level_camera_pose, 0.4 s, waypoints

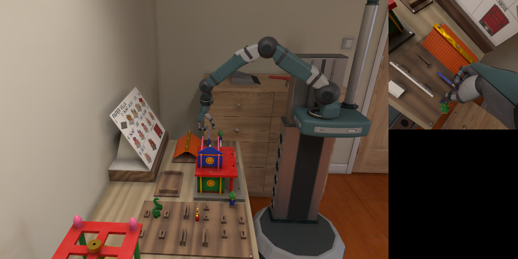R 92 640 1411, 60 80 -4, -80 60 5, 10, tips 16 40 124, 23 64 94, 5 66 98. Base. Camera 745, 0 42 91, 100 1 0
R523660603560580496420560505010t500500500i500500500m500500500 B500500500

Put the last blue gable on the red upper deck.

R524670603560580498420560503010m500499500
